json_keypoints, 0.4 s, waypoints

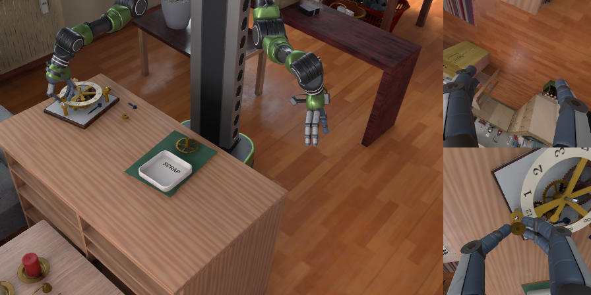R 636 -285 906, 0 0 -100, -95 32 0, 16, tips 0 -17 144, 12 16 146, -12 16 146. L 532 686 1057, 33 34 -88, -94 6 -33, 126, tips 0 75 145, 12 -74 147, -12 -74 147. Base. Camera 1766 919 2073, -68 -31 -67, -46 89 4
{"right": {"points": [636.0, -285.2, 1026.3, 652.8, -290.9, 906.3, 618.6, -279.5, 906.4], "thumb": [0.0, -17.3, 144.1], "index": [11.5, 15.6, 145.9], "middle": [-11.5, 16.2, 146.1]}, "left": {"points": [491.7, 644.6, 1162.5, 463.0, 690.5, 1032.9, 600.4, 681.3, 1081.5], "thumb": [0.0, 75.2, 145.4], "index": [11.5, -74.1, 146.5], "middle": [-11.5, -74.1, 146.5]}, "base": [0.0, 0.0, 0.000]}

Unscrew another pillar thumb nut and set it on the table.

{"right": {"points": [631.6, -209.2, 1010.0, 640.3, -214.4, 890.0, 622.2, -204.3, 890.0], "thumb": [0.0, -7.7, 140.6], "index": [11.5, 6.5, 142.5], "middle": [-11.5, 7.6, 143.5]}, "left": {"points": [491.7, 645.0, 1162.5, 463.1, 690.6, 1032.7, 600.5, 681.5, 1081.4]}}
